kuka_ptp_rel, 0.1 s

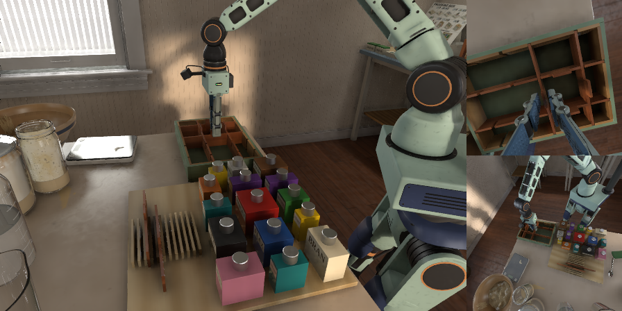R joints 34 43 34 91 -28 55 -20, 565 -97 69, 0 0 -100, 50 -86 0, 19. Torso joints 426. Base. Camera 291 762 480, 21 -85 -49, -97 -25 2

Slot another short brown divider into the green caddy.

PTP_REL {A1 0.20, A2 -1.01, A3 0.40, A4 -0.29, A5 0.68, A6 1.15, A7 -0.40}
